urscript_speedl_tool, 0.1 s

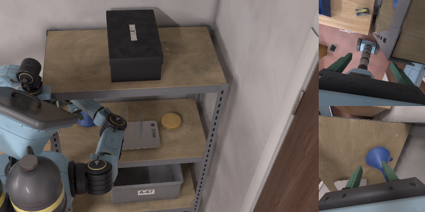R -304 1427 1322, 20 96 19, -41 -10 91, 56. L -386 1121 1024, 0 100 0, 99 0 13, 110. Camera 2558, 4 72 70, 100 -6 0

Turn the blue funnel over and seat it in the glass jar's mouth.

speedl(in_tool([0.027, 0.072, -0.004, 0.20, -0.31, -0.50]), a=5) # right
rq_move(125) # right
speedl(in_tool([0.000, 0.000, 0.000, 0.00, 0.00, 0.00]), a=5) # left
rq_move(0) # left
